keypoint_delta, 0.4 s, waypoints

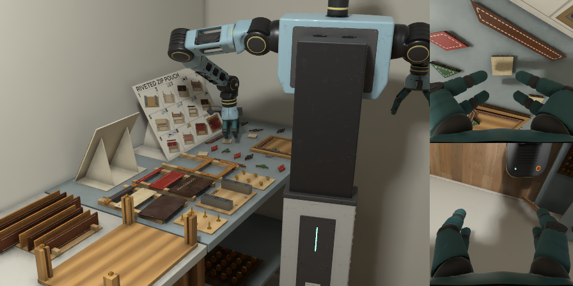R 695 544 1754, 0 100 0, -96 0 27, 112, tips 19 -66 131, 19 66 131, -19 66 131, -19 -66 131. L 68 716 1955, 9 100 -2, 14 0 99, 38, tips 19 27 112, 19 -27 112, -19 -27 112, -19 27 112. Base. Camera 739, 0 35 94, 100 0 0

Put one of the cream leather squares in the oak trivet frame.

R500500500500500500500500500t500500500i500500500m500500500r500500500 L500518501498501495502501509t500498498i500503498m500503498r500497498 B500500500
